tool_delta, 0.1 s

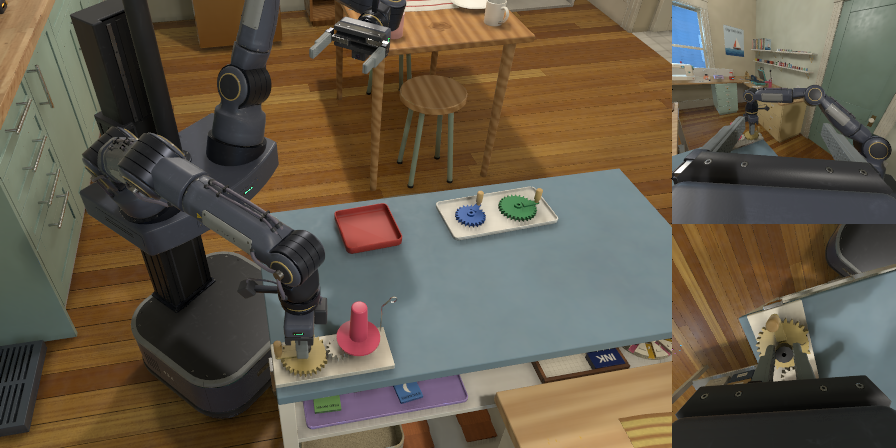R -66 871 630, 0 100 0, 1 0 100, 25. L 4 547 1086, -48 7 -87, -88 -4 48, 110. Base. Camera 1786, -1 68 74, 100 1 0

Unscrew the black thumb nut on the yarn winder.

R497501500501499445476 L500500500 B500500500
